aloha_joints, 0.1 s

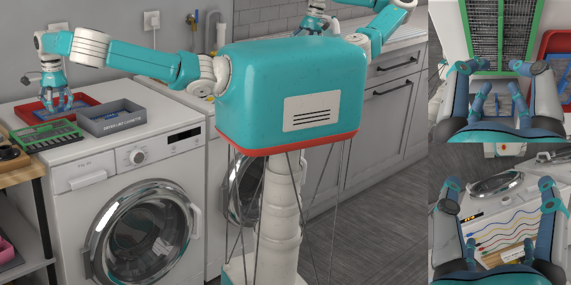R joints 98 92 -66 129 124 -85 19, 323 -265 212, 1 20 -98, 73 67 15, 126, tips 0 -72 124, 72 0 123, 0 72 123, -72 0 123. L joints 42 111 -52 86 -68 81 51, 339 654 105, -1 0 -100, 49 87 0, 40, tips 0 27 123, 27 0 123, 0 -27 123, -27 0 123. Torso joints 383. Base. Camera -1179 785 674, 82 -37 -43, -41 -91 1
[0.738, 1.942, -0.913, 1.495, -1.194, 1.406, 0.885, 0.32, 0.000, 0.027, 0.123, 0.027, 0.000, 0.123, 0.000, -0.027, 0.123, -0.027, 0.000, 0.123, 1.707, 1.599, -1.152, 2.259, 2.164, -1.489, 0.333, 1.00, 0.000, -0.072, 0.124, 0.072, 0.000, 0.123, 0.000, 0.072, 0.123, -0.072, 0.000, 0.123, 0.383, 0.000, 0.000, 0.000]

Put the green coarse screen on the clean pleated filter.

[0.717, 1.925, -0.932, 1.368, -1.181, 1.408, 0.750, 0.32, 0.000, 0.028, 0.122, 0.027, 0.000, 0.124, 0.000, -0.026, 0.123, -0.027, 0.000, 0.124, 1.707, 1.599, -1.152, 2.258, 2.164, -1.489, 0.333, 1.00, 0.000, -0.072, 0.124, 0.072, 0.000, 0.123, 0.000, 0.072, 0.123, -0.072, 0.000, 0.124, 0.383, 0.000, 0.000, 0.000]
